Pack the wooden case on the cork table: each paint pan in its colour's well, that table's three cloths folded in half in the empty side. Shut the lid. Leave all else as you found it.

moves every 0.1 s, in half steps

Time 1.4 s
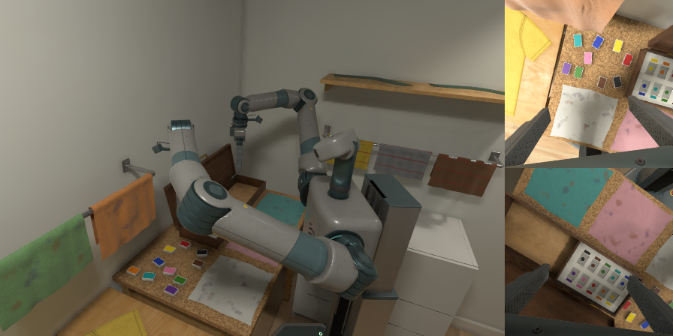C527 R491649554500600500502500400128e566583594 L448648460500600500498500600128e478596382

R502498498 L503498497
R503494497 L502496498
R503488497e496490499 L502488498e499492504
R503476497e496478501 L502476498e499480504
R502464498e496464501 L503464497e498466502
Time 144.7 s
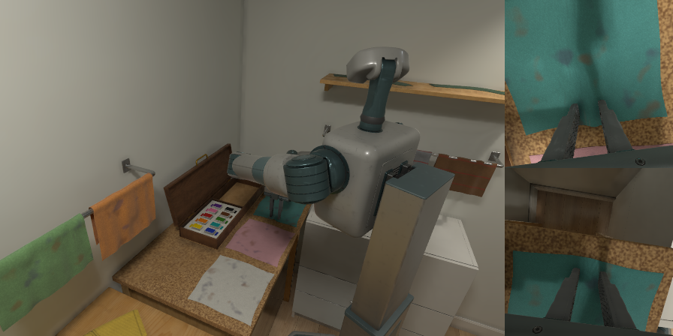C527 R559731607500600499592500461031e638649578 L539731563499600500592500460032e495627501

hold
R499500496500500500494 L500502498500500500493
hold
hold
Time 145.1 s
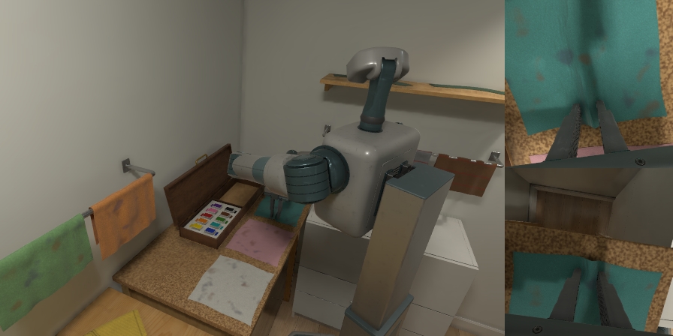C527 R559731607500600500592500461026e638649578 L539731563499600499592500460025e495627501

hold
R500500498500500500493 L499502496502500500494
hold
R500500498500500500494 L501502496502500498493
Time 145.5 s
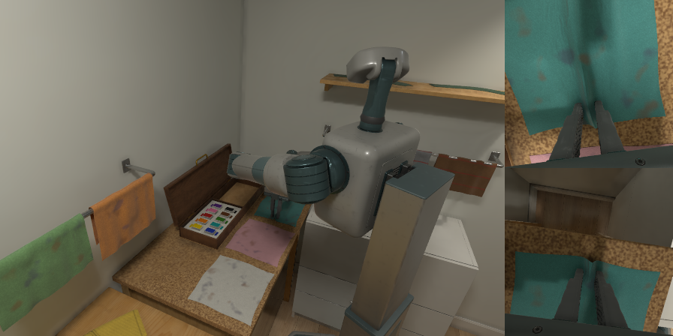C527 R559731607500600499592500461014e638649578 L539731563499600500592501460014e495627501

hold
hold
hold
R500500498500500502493 L501502496500500500493
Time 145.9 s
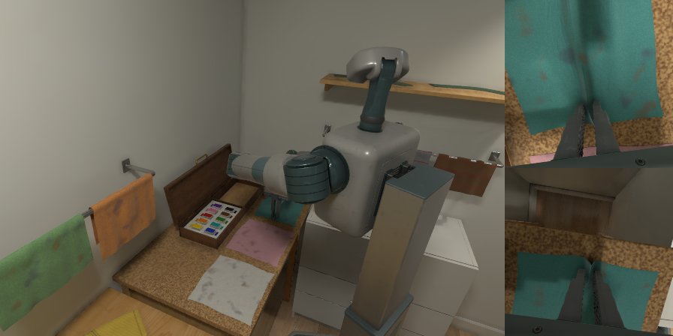C527 R559731607500600499592500461005e638649578 L539731563500600500592500460005e494627500

R500500498500500502493 L499502496500500500493
L499502496500500500495
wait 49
R500496498 L499496496
R500488498 L499490496
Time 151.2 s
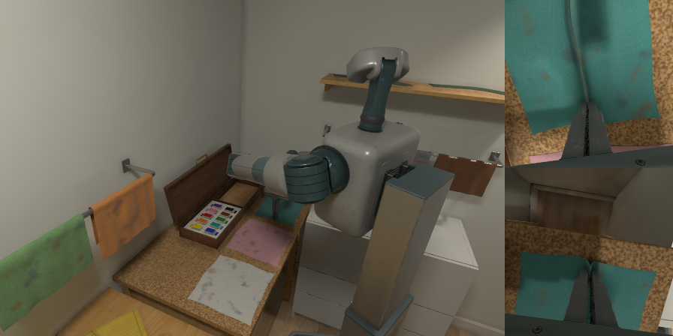C527 R559731607499600499592500461005e639649578 L539731563500600500592500460002e494627500

R500476498 L499476496
R500460498502500500495 L499462496e493474508
R502444498 L499444496
R502430498 L501432496
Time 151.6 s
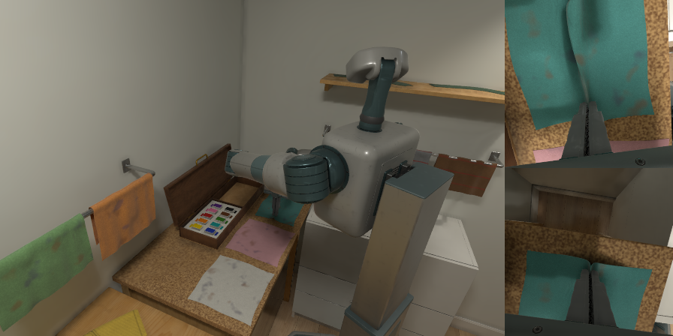C527 R559727607499600500592501461002e640647579 L539727563500600500592500461002e492624501

R502418498 L502418498
R500408498 L502408498
R500402498 L500402498498500500500e483440508
R498400498 L499400496e483436506
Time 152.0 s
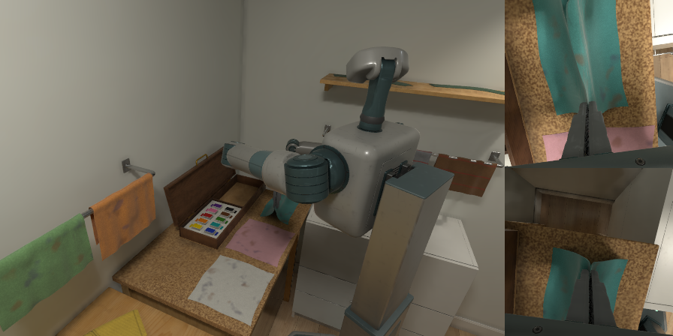C527 R559713607499600500592501461002e641642582 L539713563500600500592500460002e489616501

R492400500 L492402500498500502500
R482402504501500504500 L484402503501500504500
R466412511502500508500 L465412510504500507500
R447422520505500513500 L448422517504500511500
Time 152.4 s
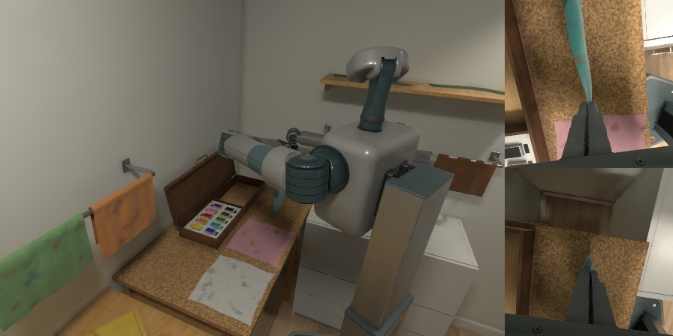C527 R557698608498600501592502461002e641636585 L537698564498600501592502461002e485605502

R430432525507500515500 L433434523505500515500
R420442529508500519500 L422442529508500519500e489450498
R415450531508500519500 L416452530508500519500e489454496
R413458533508500519500 L413458531508500519500
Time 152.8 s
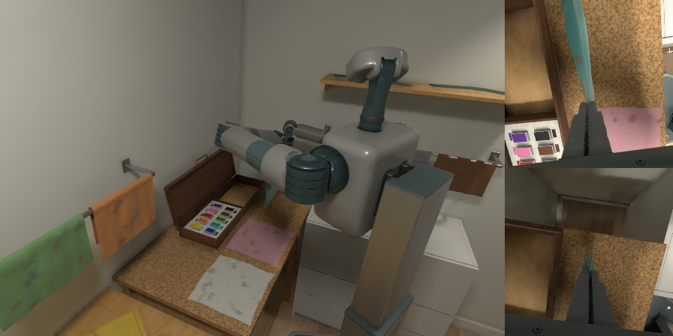C527 R546689613489599504592512461002e634634587 L526689569489599504591511461002e483597501

R409468534508500517500 L411470531508500517500
R407478534507500513500 L409480534505500515500
R405488535506500511500 L407488534505500513500
R405494535506500511500 L405494535504500511500
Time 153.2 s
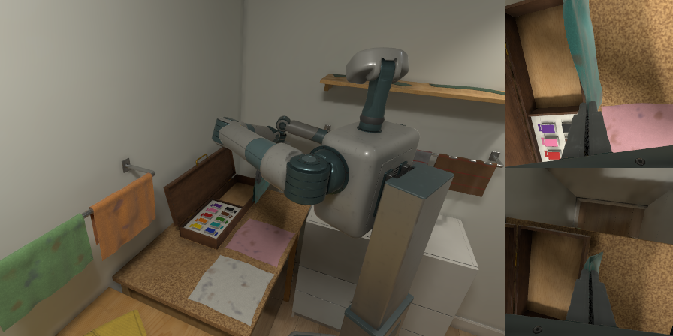C527 R531685618481598507590520462002e623633587 L512685574481598507590520461002e481594500

R406496537506502511500 L405496535504500509500
R405496535506502509500 L407498534506500509500e495508497
R407496534506500509500 L407498534506500509500e500508502
R405496535506500509500 L407498534506500509500e502506502
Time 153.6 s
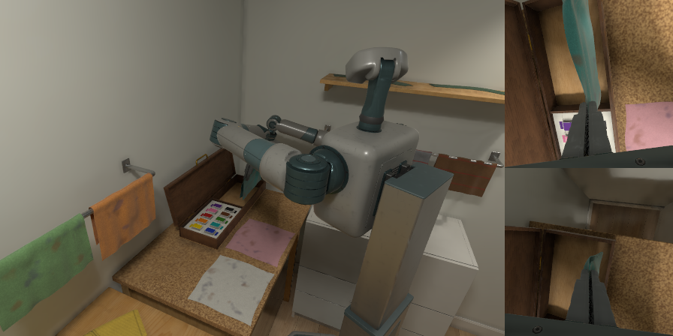C527 R516685625477597509589525462002e610631586 L497685580477597509589525462002e479594499

R407498534506500509500 L407498532504500509500
R407496534506500509500 L409496534504500509500
R413496531506500509500 L413496531504500509500
R420496529506500509500 L420496527504500509500
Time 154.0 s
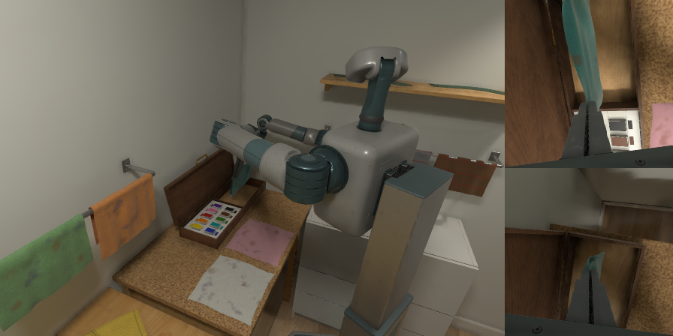C527 R501685631472596511588530463002e595628583 L482685586473596511588530462002e480596499

R433496523 L433496523504500509500
R447496518504502507500 L447498518
R462496512 L460498513503500505500
R473496508 L473498508
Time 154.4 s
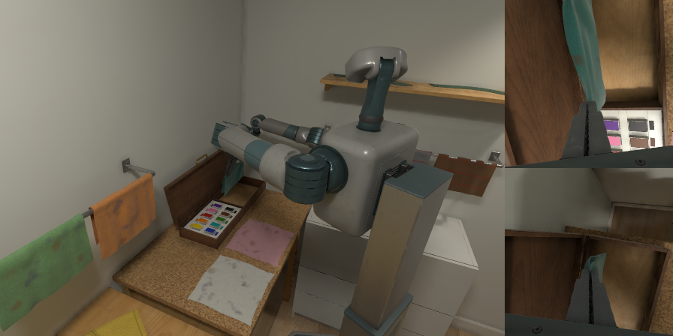C527 R491685634469594512587533463002e585625580 L473685590469594512587533463002e481598500

R486496503502500502500 L484496503
hold
hold
hold
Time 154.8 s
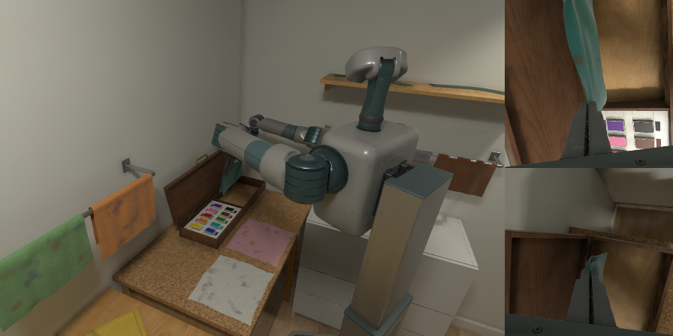C527 R489685635468594513587534463002e583624580 L471685591468594513586534463002e481598500

hold
hold
hold
hold
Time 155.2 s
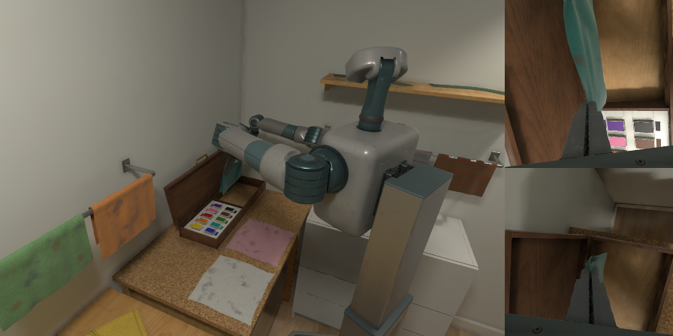C527 R489685635468594513587534463002e583624580 L471685591468594513586534463002e481598500

R503496495 L501496494
hold
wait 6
R499500496 L499502496
R499506496 L497506497
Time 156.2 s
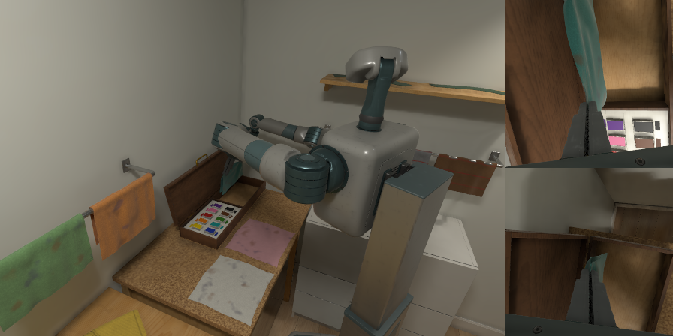C527 R490685635468594513587534463002e583624579 L471685591468594513586534463002e481598500

R496514499500500502500 L496516499
R496524501 L494524499500500502500
R493534504 L492534502
R491542504502500502500 L490544502503500503500
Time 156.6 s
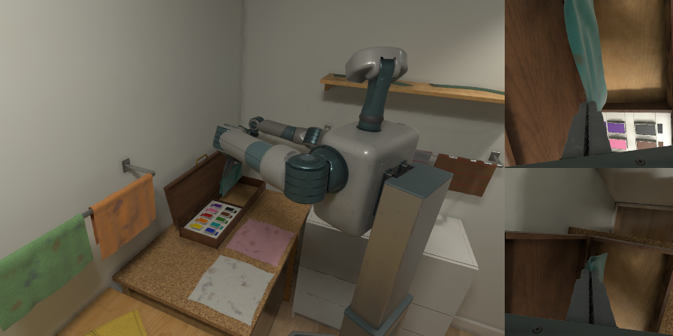C527 R489688636468594513586535463002e582625578 L470688591468594513586534463002e482601501

R487548505 L487548505
R485550505503500503500 L485552505503500503500
R483550506503500503500 L481552506
R482550504503502505500 L480550504501500504500
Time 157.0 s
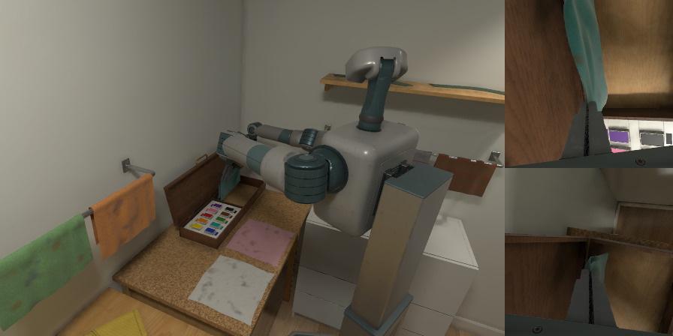C527 R486697637467593513586536464002e576626575 L468697593467593514586536463002e486607502

R494548499503502505500 L492548500503500505500e533540509
R509546492503502505500 L507546492504500507500e524530507
R525542484503500505500 L521542485504500507500
R535536480504500507500 L535538482504500507500
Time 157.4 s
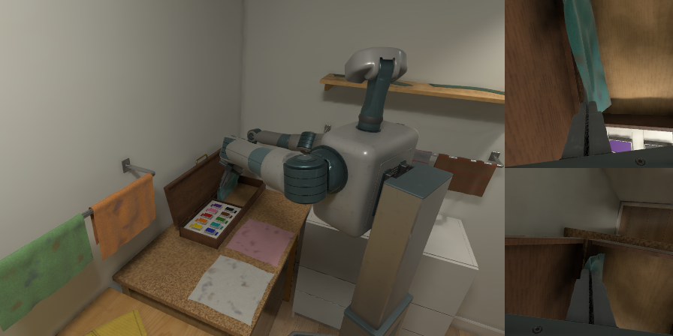C527 R486705637464592515585539464002e576630573 L467705593464592515585539464002e489612502

R542534479504500507500 L540536479
R542534479504500507500 L542536479503500505500
R542534477 L540536477501500506500
R540536477501500506500e558536504 L540536477501500506500
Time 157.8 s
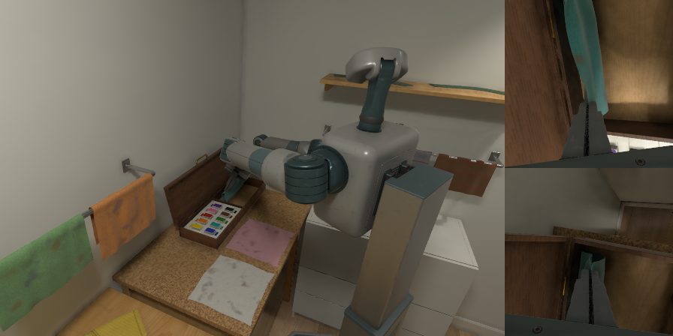C527 R492711635461591517583542464002e589640576 L474711591461591516583542465002e489614502

R540534477501500506500 L540536477501500506500
R540534479502500508500 L540534479503500505500
R542536479504498507500 L540534479503500505500
R540534479 L540534479503500505500
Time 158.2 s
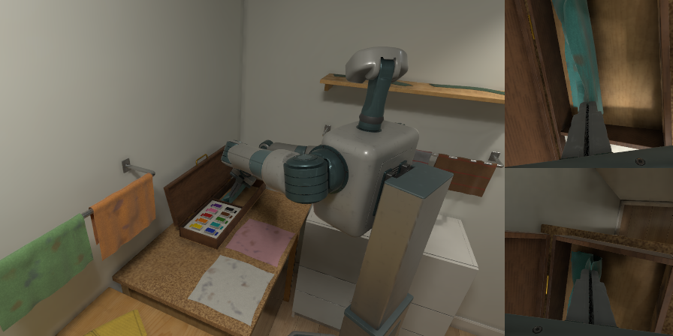C527 R500718632458589518582546465002e603647576 L481717588458589518582546465002e491618502

R539532481503500505500 L537534480503500505500
R535530482501500506500 L535532480503500505500
R529526483 L529526483
R526522486501500504500 L525522484501500504500
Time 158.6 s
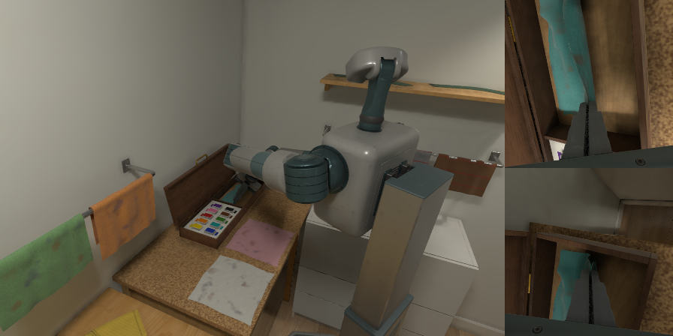C527 R504722630455588519581548466002e608650575 L485722585456588519581548466002e492620502

R522518487503500503500 L522518487501500504500e516526499
R518514490 L518514488e514528497
R514510491 L514510491
R511506494500500502500 L509506492
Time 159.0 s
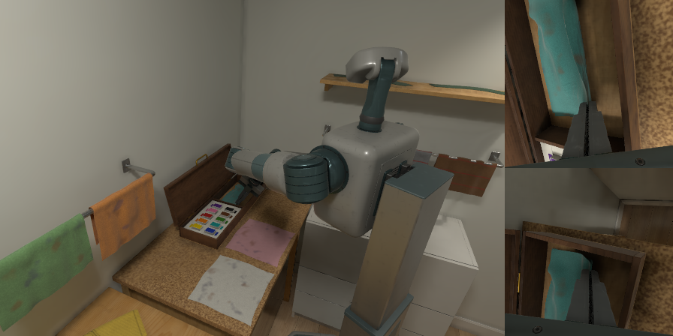C527 R508725628454587519580550466002e613653575 L489725584454587519580550466002e494623502

hold
hold
hold
hold
hold
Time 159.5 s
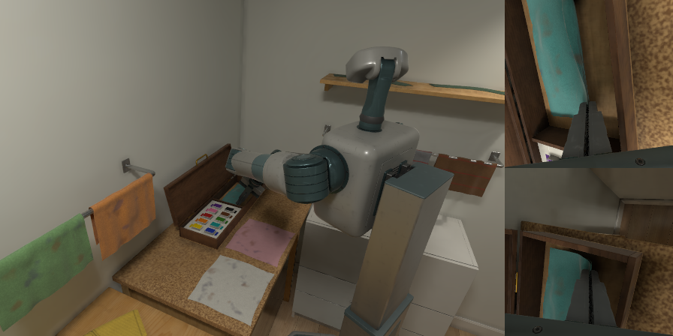C527 R508726628454586519580550466002e614653575 L489726584454587519580550466002e494624502

R499496496500500500514 L499496496500500502514
hold
hold
hold
hold
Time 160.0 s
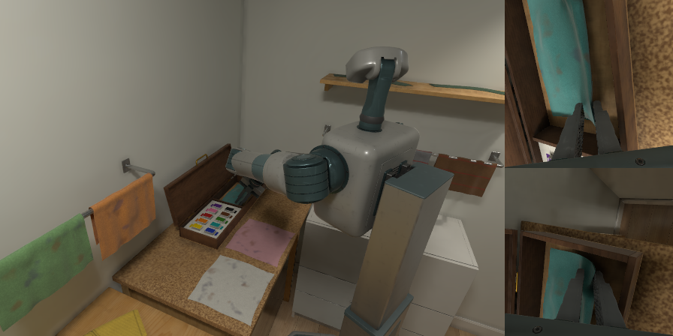C527 R508726628453586519580550466016e614653575 L489726584453586519579550466016e494624502

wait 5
R502494498 L503494495
R505490495 L507490494
R511482494 L510482492
R516474490 L514476491
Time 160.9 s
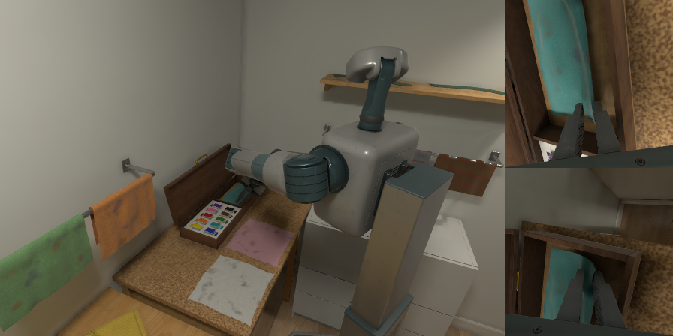C527 R509724628454586519580550466016e615653575 L490724583453586519579550466016e494623502

R522466487 L522466487
R526460486 L526460486
R528456486500500498500 L527454484500500498500
R528452486499500496503 L527454484499500496503
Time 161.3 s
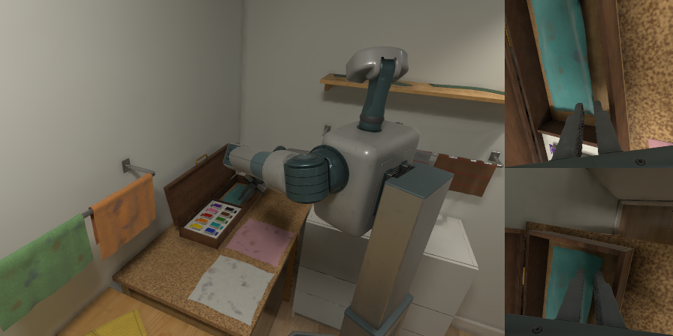C527 R513718626454587519580550466019e622651577 L495718581454587519580550466019e491618502

R528452486499500494500 L525452484499500494500
R525450484496500493500 L524452487496500493500
R522454487496500493500 L522454487496500493500
R518460488496500493500 L520460490496500493500
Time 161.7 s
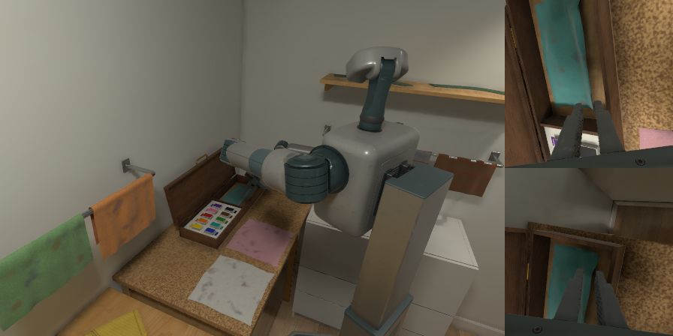C527 R517711624457588518581547465019e624649579 L498712580457588518581547465019e488614502

R514470491 L514468491497500495500
R511478494497500495503 L509480492499500494503
L505488495499500496500
hold
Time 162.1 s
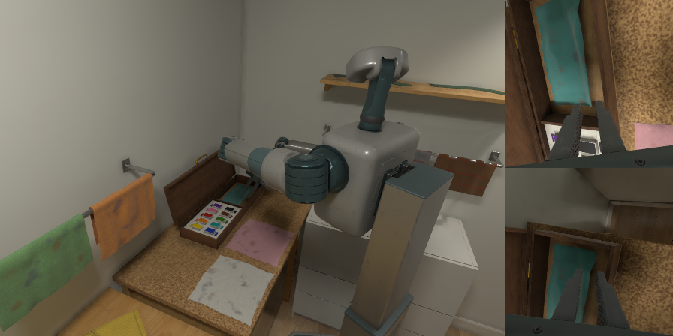C527 R518708624459590517583544464022e625647580 L500708579460590517583544465022e487612501

hold
hold
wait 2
R501496487 L501498487e498496498
R501496477500500498503 L501498477500500498503e489494494
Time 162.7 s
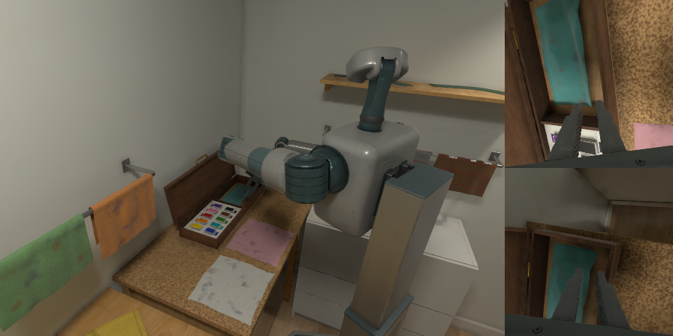C527 R518708623459590516583544464022e625647580 L500708579460590517583544465022e487612501

R505498458499500494500 L503498456497500495500e475492487
R507498439498500490503 L505498438496500491503e458492476
R511498416495500487500 L506498415493500487500e441490464
R513498397494500483503 L509498398492500483503e431494454
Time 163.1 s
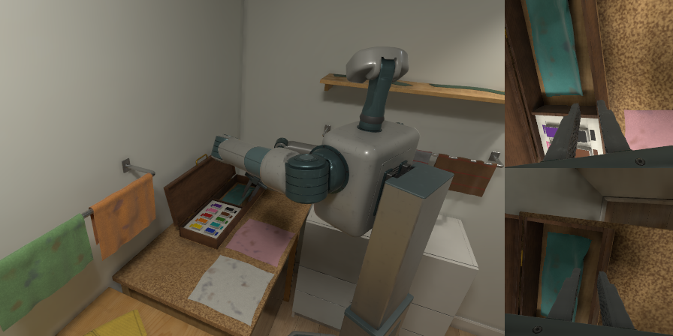C527 R520708614464592515585539464032e626647580 L500708569464592515585539464031e480609498

R512498385492498481500 L510498385492500481500e425492447
R513498381492498481504 L511498381492500481504
R515498378492500481500 L513498379492500481500
R515498378492500481503 L513498379491498479503
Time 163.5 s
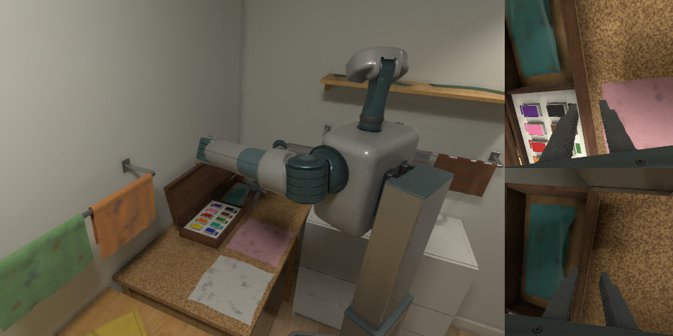C527 R522708595473596511588529463039e625649578 L502708551474596512588529462038e468608489

R517498378491500479500 L513498379490498480500
R515496378491500479504 L512500377490500480504e436500432
R515498378490500480500 L512500377490500482500
R515498378490500480503 L510498377492500481503
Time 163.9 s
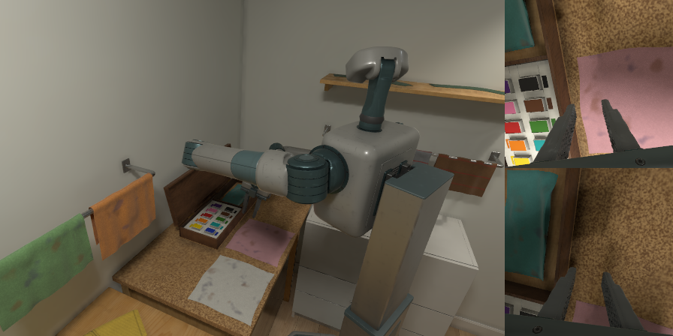C527 R524708574485599506591516461046e619652576 L505708530485599507591517461045e455608475

R515498378490500480500 L513498379492500481500
R515498378492500481504 L513498379490500480504
R515500378492500481500 L513502379490500480500
R518506382492500481500e452518478 L514508383490500482500e457510423
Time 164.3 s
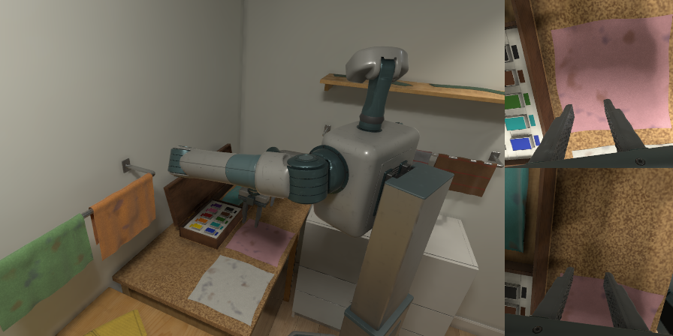C527 R526708558494600502592507461050e614655573 L506708514494600503592506461049e449609466

R520528391493498485500e464522477 L518530392493500485500e468524435
R521550408 L521550408
R522564430499500494500 L521564428
R519564447 L519564447
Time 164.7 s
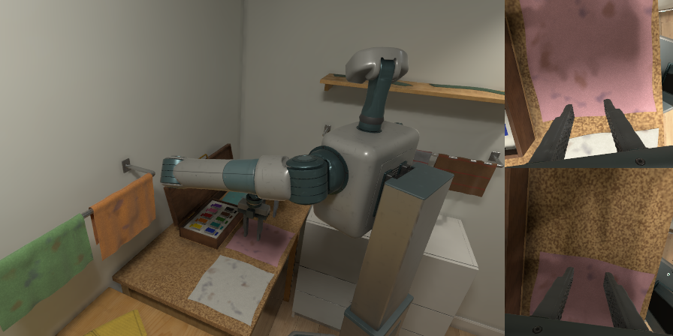C527 R529716544499600500592501461050e610659569 L509716500499600500592501461049e445614457

R515552464 L515552464
R511538475 L511538475
R507520486 L505520487
hold
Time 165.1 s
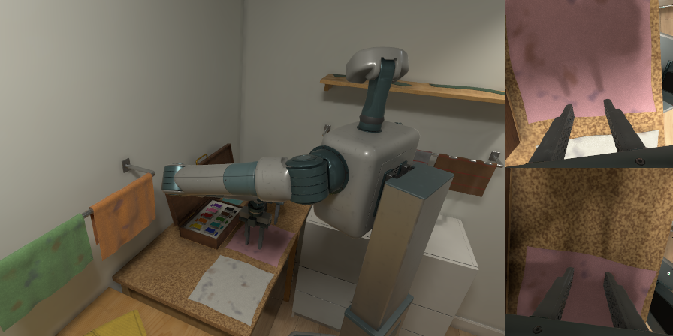C527 R531722540500600500592500461050e611663566 L510722496499600500592501461049e446620454

hold
R502500498
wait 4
R502498502 L502500502
hold
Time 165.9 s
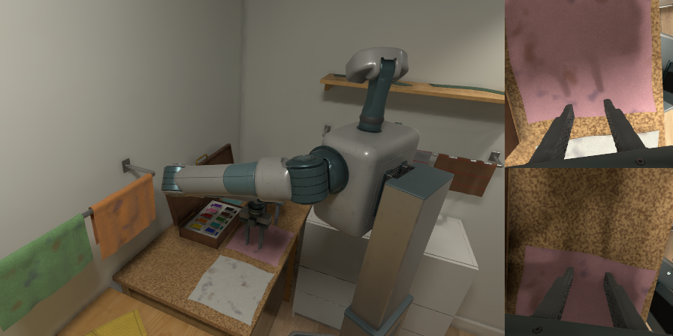C527 R531722540500600500592500461050e611663566 L510723496499600500592501461049e446621455

hold
hold
hold
R502502498 L502500498
R502506498 L502504498
